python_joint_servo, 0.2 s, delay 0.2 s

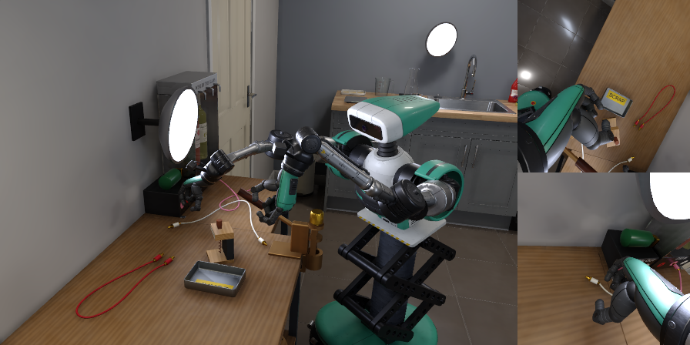R joints 119 20 -101 49 -117 89 -68, 764 -256 83, 30 6 -95, 19 -98 0, 25, tips 16 16 109, 17 69 108, 6 44 74, -10 40 67, -21 39 60. L joints 116 19 -51 48 66 -101 133, 733 139 249, 46 -71 -54, -3 -62 79, 12, tips 18 -28 107, 17 -66 107, 6 -43 74, -10 -40 66, -21 -39 60. Torso joints 129. Base. Camera 1223 957 720, -49 -79 -37, -86 52 2
right.servo_j([2.085, 0.357, -1.764, 0.862, -2.045, 1.555, -1.179])
right.gripper.move(0.025)
right.move_thumb(0.016, 0.016, 0.109)
right.move_index(0.017, 0.069, 0.108)
right.move_middle(0.006, 0.044, 0.074)
right.move_ring(-0.010, 0.040, 0.067)
right.move_little(-0.021, 0.039, 0.060)
left.servo_j([2.022, 0.323, -0.885, 0.834, 1.159, -1.764, 2.321])
left.gripper.move(0.012)
left.move_thumb(0.018, -0.028, 0.107)
left.move_index(0.017, -0.066, 0.107)
left.move_middle(0.006, -0.043, 0.074)
left.move_ring(-0.010, -0.040, 0.066)
left.move_little(-0.021, -0.039, 0.060)
torso.move(0.129)
base.move(0.000, 0.000, 0.000)

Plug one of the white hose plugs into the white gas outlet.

right.servo_j([2.013, 0.377, -1.785, 0.786, -2.071, 1.450, -1.187])
right.gripper.move(0.011)
right.move_thumb(0.016, 0.027, 0.105)
right.move_index(0.019, 0.060, 0.105)
right.move_middle(0.006, 0.044, 0.073)
right.move_ring(-0.010, 0.041, 0.065)
right.move_little(-0.021, 0.040, 0.059)
left.servo_j([2.021, 0.325, -0.884, 0.833, 1.160, -1.764, 2.319])
left.move_middle(0.006, -0.044, 0.074)
left.move_little(-0.021, -0.039, 0.059)
